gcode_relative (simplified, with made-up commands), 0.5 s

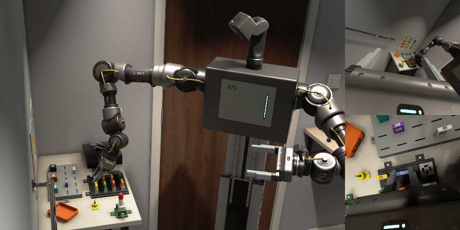R 249 -613 49, 30 -42 -86, -81 -58 0, 30. L 522 99 452, 6 -100 -7, -97 -7 22, 110. Base. Camera 1714 219 1108, -87 -29 -40, -33 94 5

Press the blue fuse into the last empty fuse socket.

T1 G91 G1 X-1.6 Y2.2 Z10.3 A-0.2 B0.4 C0.4 S39.8
